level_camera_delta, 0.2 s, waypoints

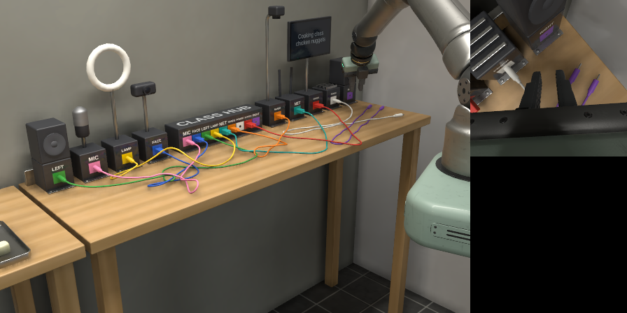R 397 418 1755, 3 86 51, 99 -8 8, 19. Camera 497, -1 35 94, 100 3 0

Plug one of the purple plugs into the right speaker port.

R520504503503532504500
